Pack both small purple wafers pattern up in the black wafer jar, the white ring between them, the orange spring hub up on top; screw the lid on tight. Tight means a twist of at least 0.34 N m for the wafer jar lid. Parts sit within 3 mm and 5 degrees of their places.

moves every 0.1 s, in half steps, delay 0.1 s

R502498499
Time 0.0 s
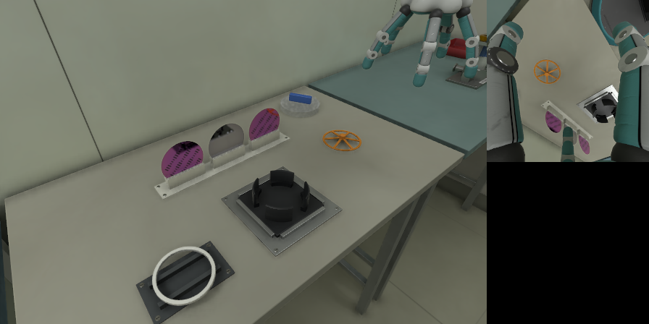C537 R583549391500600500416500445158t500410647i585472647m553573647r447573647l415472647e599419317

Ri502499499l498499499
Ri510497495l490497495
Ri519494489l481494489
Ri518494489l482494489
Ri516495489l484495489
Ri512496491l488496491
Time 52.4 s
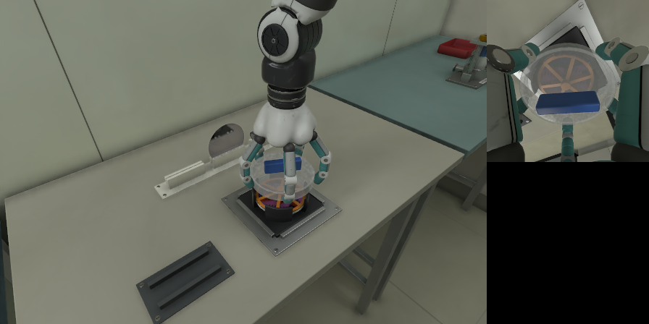C537 R516588357501600501563500422114t500434647i562479646m538552647r462552647l438479647e554435326

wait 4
Ri470509496m484476497
hold
R503498501
hold
hold
hold
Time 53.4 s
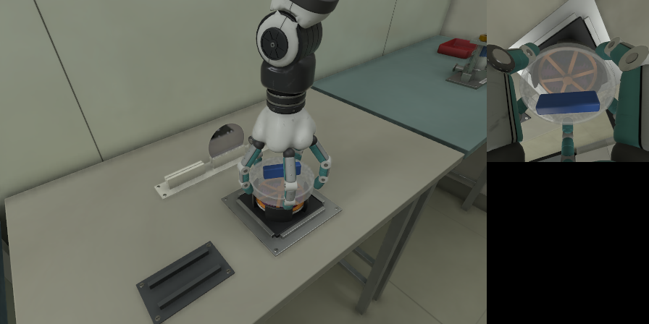C537 R516589354500600500564500423114t500434647i562479646m539552647r462552647l438479647e553435325

R503506501
R503514501
R503520501
R503522501
R502522499
R502516499501500502500
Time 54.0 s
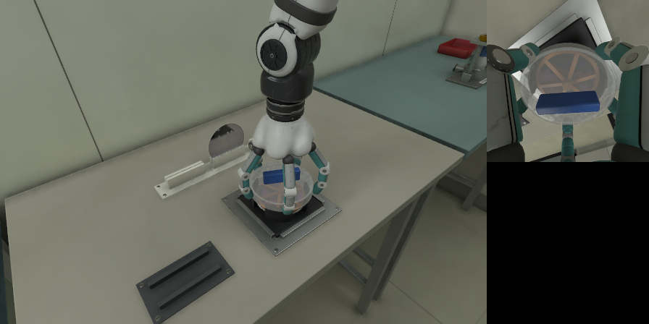C537 R516593354501600500564500423114t500434647i562479646m539552647r462551647l438479647e551438327

R502508499
hold
hold
R502500499500532500500
R502500499500566500500
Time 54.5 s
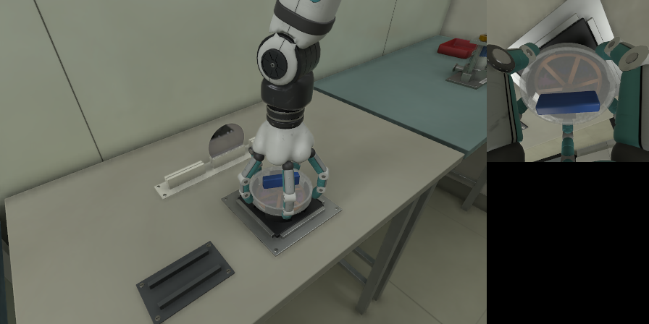C537 R516595354500600500564500423114t500434647i562479646m539552647r462551647l438479647e550440328

R502500499500590500500
R503500501500602500500
R503500501500608500500
R503502501500608500500
R502502499500608500500
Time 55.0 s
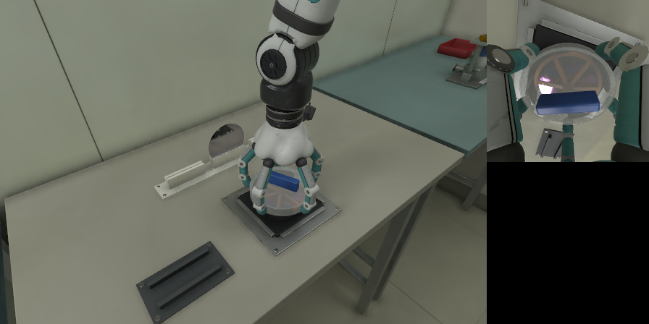C537 R515595354500600500490500400114t500434647i562479646m539552647r463552647l438479647e550440328

R502500499500608500500
R503500501500608500500
R503502501501610502500m483477497r515476496l529509496
R503500501501608502500
R504500500500608500500
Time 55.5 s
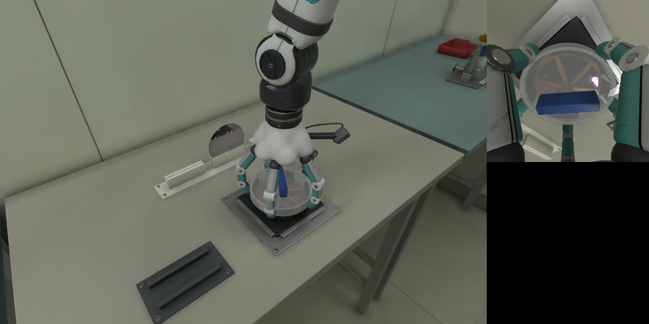C537 R515595354500600500412500453114t500434647i562479646m539551647r463551647l439479647e549440328

R504502500500608500500
R504502500501608502500
R504500500501608502500
R504500498500608500500
R504502498500608500500
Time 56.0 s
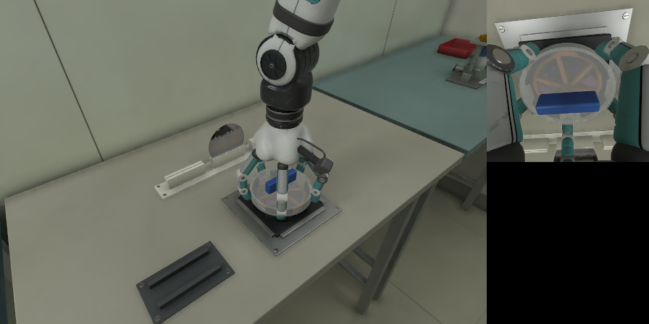C537 R515596355500600500412500548114t500434647i562479646m538552647r462551647l439479647e550440328

R504500498501606502500
R504500498501606502500
R504502498500608500500
R504500498500608500500
R504500498500608500500
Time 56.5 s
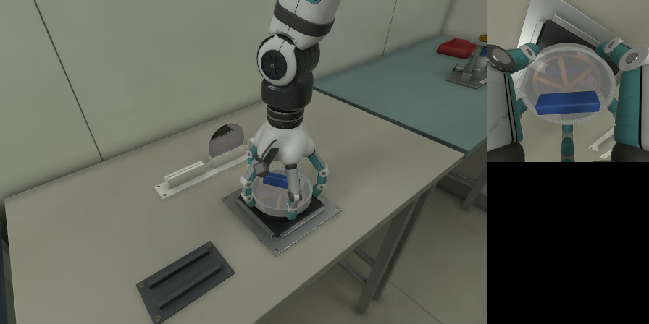C537 R516596355500600500492500600114t500434647i562479646m538552647r462551646l438479646e550440328

R504502498500608500500
R503500496500608500500
R503500496500606500500
R503502496500606500500
R501500497500608500500
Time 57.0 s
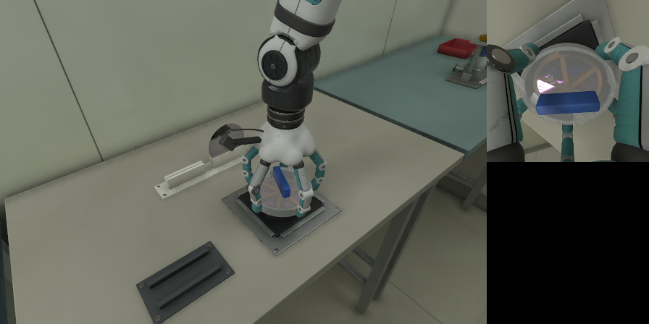C537 R516596354500600500579500562114t500434647i562479646m538552647r462551646l439479647e550440328

R501500497500608500500
R501500497500606500500
R501500497500588500500
R501500497500564500500t500514500i473508497m486479498r514479497l526508497
R502500499500536500500t500507500i488504500m494490500r507491500l512504500
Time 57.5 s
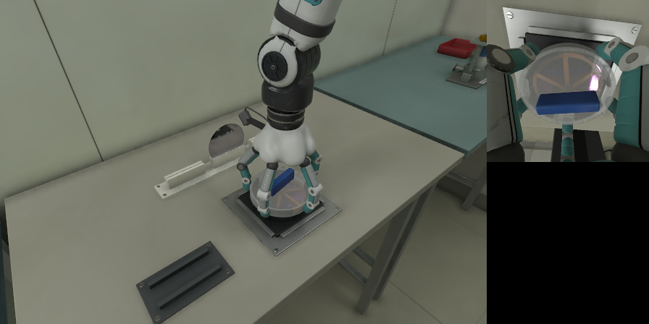C537 R516596354500600500596500473114t500434647i562479646m538552647r462551646l439479647e549440328

R502500499500514500500t500499500i500500501m500501500r500500501l500500501
Ri501500500r499500500l499500500
Rm500501500r499500500
Rt500499500r499500500l499500500
R502500499t500498500i501500500m500501500r499501500l499499500
Rt500497500i503500500m501503500r497502500l497499500
Rr498502500
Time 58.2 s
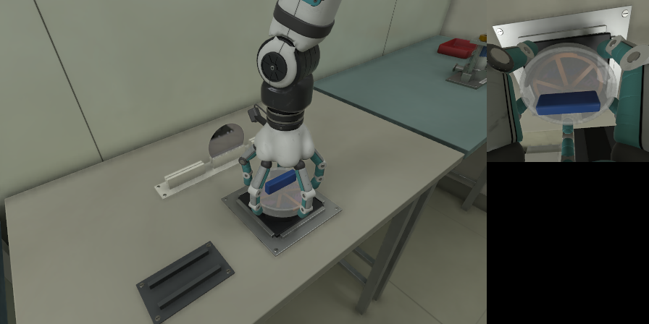C537 R516596354500600500591500458119t500431647i565478646m540554647r461554647l436478647e549440328

Rm501502500l499500500
Rt500501500i499500500
R503498501500468500500r500501500l500501500
R503498501500426500500
R504498500500400500500t500501500i499501500
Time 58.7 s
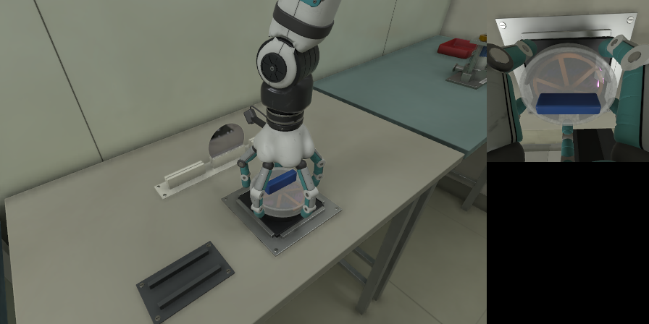C537 R516596354500600500594500466123t500429647i567478646m541556647r459555647l434478647e549441328

R504498500500394500500
R503498501501424502500
R502498499501466502500
hold
Ri499500500m499500500
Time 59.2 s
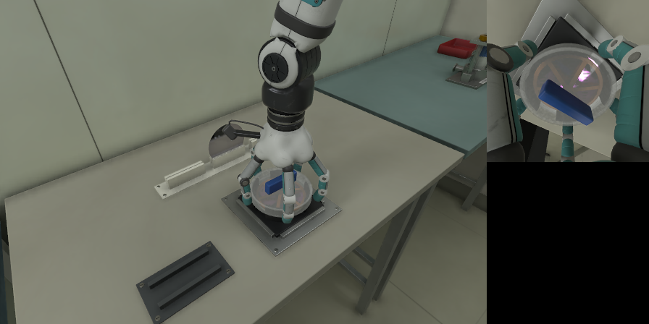C537 R516596354500600501594500535123t500430647i566479646m541556647r459556647l434478647e549440328

Rt500504500i495501500m497497500r502497500l504501500
Rt500505500i494502500m497496500r503497500
Ri499500500m497496500r503497500l505502500
Rt500498500m500499500r503496500l505502500
Rt500506500i487504500m493490500r507491500l511504500
Rt500519499i470510497m483477497r516478497l526508497
Rt500531496i457515491m474465492r524467492l540513492
R503498501500502500500t500530496i457515491m474465491r525466491l541513491
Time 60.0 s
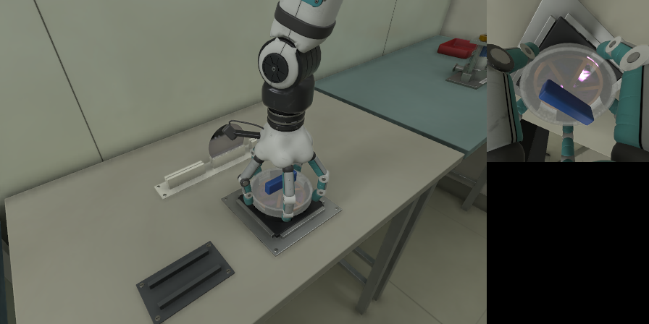C537 R516596354500600501594500535115t500434647i563479646m539553646r462552647l438480646e549440328

R503498501500530500500t500529496i458514491l539513491
R502498499498570501500t500527497i460513493m476467493r523469493l537512493
R502498499498580501500t500525498i463512494m478470494r521471494l534511494
R502498499500564500500t500522498i466512495m479473495r518473495l531509495
R502498499500538500500t500520498i469512496m480475496r516475496l529508496
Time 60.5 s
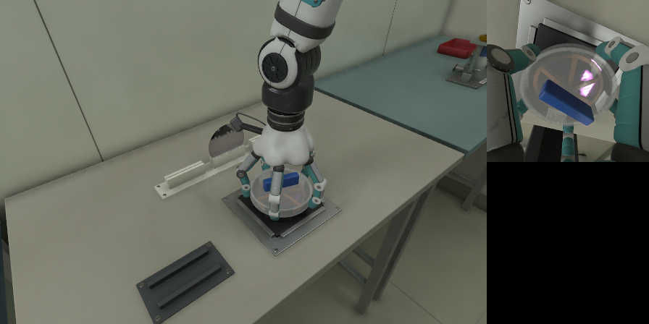C537 R516597354500600500600500499114t500435647i563478646m539552646r463552647l439481646e549441328

R503498501500518500500t500519499i470512497m480476497r515476497l528507497
Ri471514497m478478497r512475497l527504497
R503498501t500519499i472515497m478479497r511475497
Rt500517499i474512498m481480498r511479498l524504498
Rt500508500i488506500m491491500r504490500l511501500
Rt500499500i500499500m501500500r501500500l500501500
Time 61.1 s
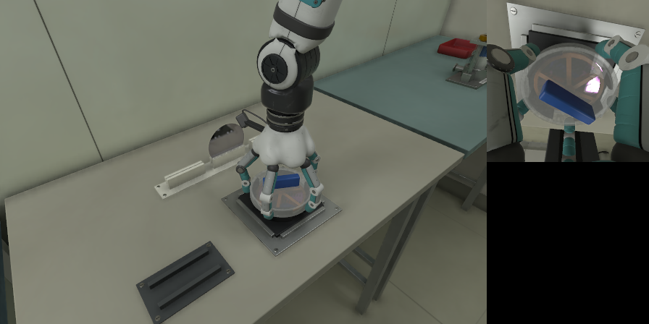C537 R516597354500600501599500485114t500434647i563477646m541551646r465553647l439482647e549441328

Rr500501500l499500500
Ri501500500m500501500r499500500
Rt500499500r499500500l500499500
Ri502501500m500502500r499501500l499499500
Rt500494500i505500500m502505500r495504500l495497500
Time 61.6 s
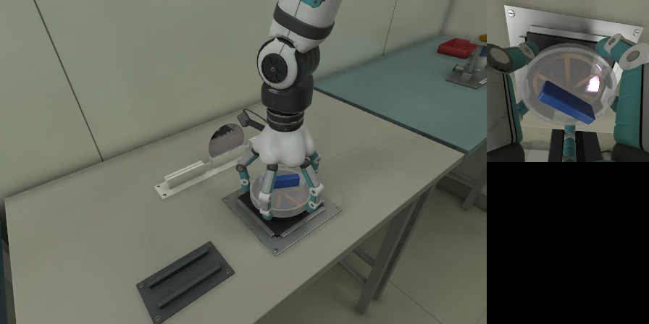C537 R516597354500600501598500482119t500432647i565475646m543552646r464556647l436482646e549441328

Rt500495500i505500500m501506500r493504500l494495500
Rt500497500i504501500m500504500r495502500l496496500
Ri501502500m498502500
Rt500501500i499502500
Rl501500500
R504488498t500497500i502499500m501503500r497502500l497499500
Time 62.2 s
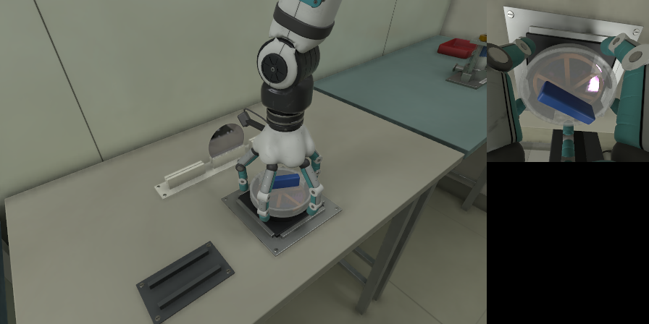C537 R516597354500600501598500481128t500427647i569477646m543558647r458559647l431478647e549441328

R504474498t500493500i506498500m504505500r495505500l494498500
R503452501t500492500i507498500m505506500r495506500l492497500
R503430501
R504416498i503499500
R504414498l499500500
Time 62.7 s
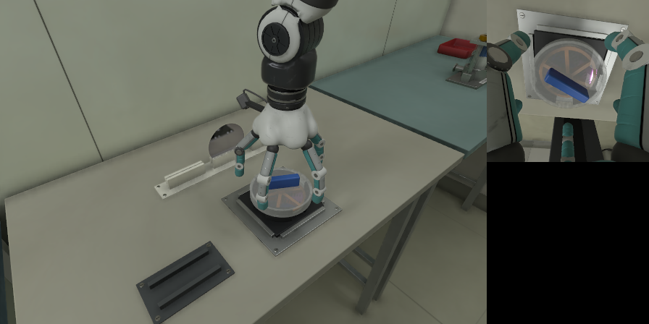C537 R516585354500600501598500481144t500420647i575475646m547564647r453564647l424475647e554434325

R502430499m500501500
R502452499
R502474499
hold
R503496501
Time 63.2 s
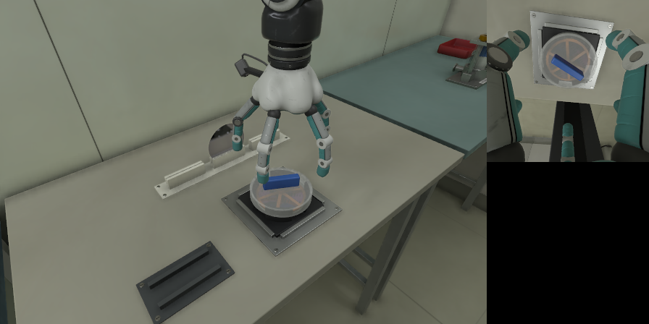C537 R516572354500600501598500481145t500419647i577475646m547565647r453565647l423475647e562425318

hold
hold
hold
hold
hold
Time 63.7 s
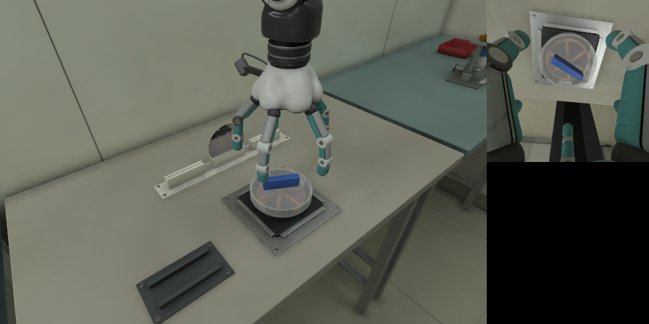C537 R516571354500600501598500481145t500419647i577475646m547565647r453565647l423475647e563425318

hold
hold
hold
hold
hold
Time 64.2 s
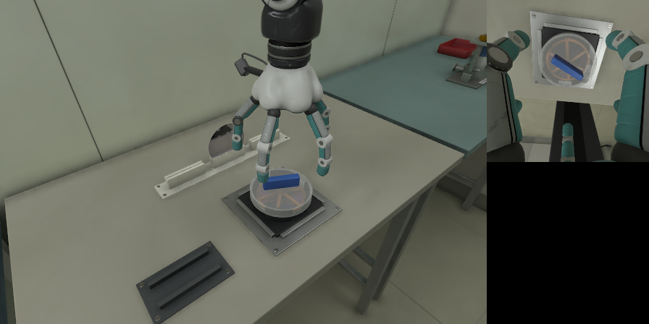C537 R516571354500600501598500481145t500419647i577475646m547565647r453565647l423475647e563425318

done
